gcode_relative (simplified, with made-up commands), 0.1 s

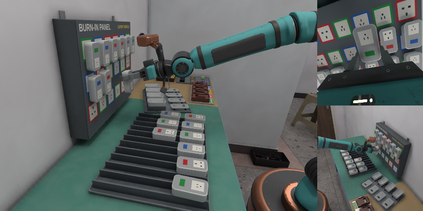R 841 -362 231, 88 -39 -29, 41 91 2, 53. Camera 927 427 437, -24 -89 -39, -97 25 4

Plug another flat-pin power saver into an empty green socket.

G91 G1 X6.0 Y-4.8 Z1.7 A-0.7 B-1.2 C0.2 S47.7
